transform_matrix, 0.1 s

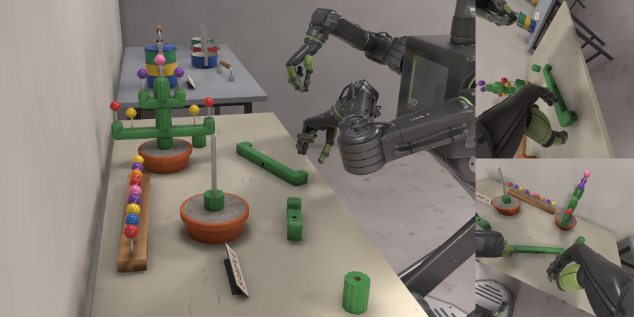R 301 -354 220, -12 31 -94, 99 0 -13, 0, tips 15 42 124, 23 50 125, 7 50 125, -10 41 61, -21 40 55. L 333 -147 85, 37 17 -91, -42 91 0, 62, tips 15 -8 124, 24 -85 126, 7 -85 125, -10 -40 66, -21 -39 59. Base. Camera 775 1114 640, -16 -90 -40, -98 18 0
right matrix: 0.045 0.991 -0.123 0.301 0.950 -0.004 0.314 -0.354 0.310 -0.131 -0.942 0.220; gripper: 0.000; thumb: 0.015 0.042 0.124; index: 0.023 0.050 0.125; middle: 0.007 0.050 0.125; ring: -0.010 0.041 0.061; little: -0.021 0.040 0.055
left matrix: -0.829 -0.419 0.369 0.333 -0.382 0.908 0.173 -0.147 -0.408 0.003 -0.913 0.085; gripper: 0.062; thumb: 0.015 -0.008 0.124; index: 0.024 -0.085 0.126; middle: 0.007 -0.085 0.125; ring: -0.010 -0.040 0.066; little: -0.021 -0.039 0.059
base: 0.000 0.000 0.000

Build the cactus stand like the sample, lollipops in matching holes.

right matrix: 0.045 0.992 -0.122 0.301 0.950 -0.004 0.313 -0.354 0.310 -0.130 -0.942 0.220; thumb: 0.015 0.046 0.123; index: 0.023 0.048 0.124; middle: 0.006 0.048 0.124
left matrix: -0.829 -0.412 0.378 0.330 -0.377 0.911 0.167 -0.156 -0.413 -0.004 -0.911 0.079; index: 0.024 -0.086 0.126; ring: -0.010 -0.041 0.065
